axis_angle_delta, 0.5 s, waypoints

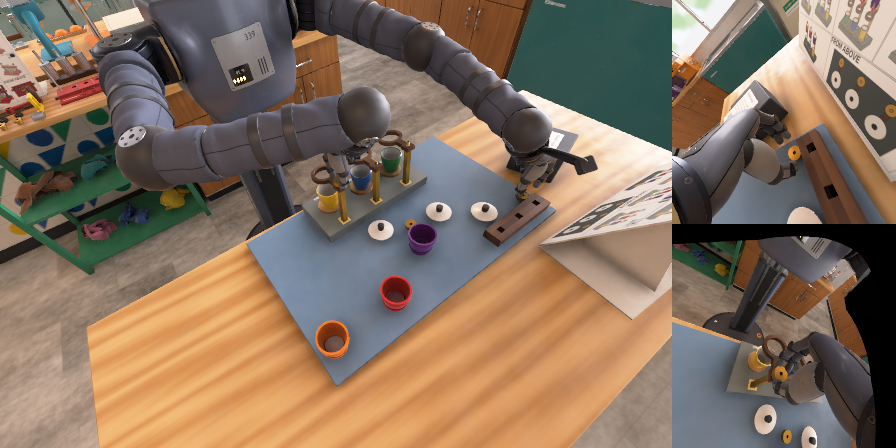R 479 -17 167, -1 0 -100, -94 35 1, 17, tips 15 31 124, 24 64 125, 6 63 125, -10 40 60, -21 39 54. L 699 343 53, 0 0 -100, 0 -100 0, 36, tips 15 -21 124, 24 -72 125, 6 -72 126, -10 -40 66, -21 -39 60. Base. Camera 860 -269 589, -54 32 -78, 61 78 -10

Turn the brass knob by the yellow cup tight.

right position: -0.1 -0.3 0.1; rotation: -0.01 -0.02 -1.00 55.2; gripper: 0.2; thumb: 0.1 1.1 -0.4; index: -0.1 -0.7 -0.2; middle: 0.0 -0.5 -0.2; ring: 0.0 0.1 -0.3; little: 0.0 0.1 -0.2
left position: 0.0 0.0 0.0; gripper: 3.5; thumb: 0.0 0.0 -0.1; index: 0.0 0.0 0.0; middle: 0.0 0.0 0.0; ring: 0.0 0.0 0.0; little: 0.0 0.0 0.0
base: 0.0 0.0 0.0
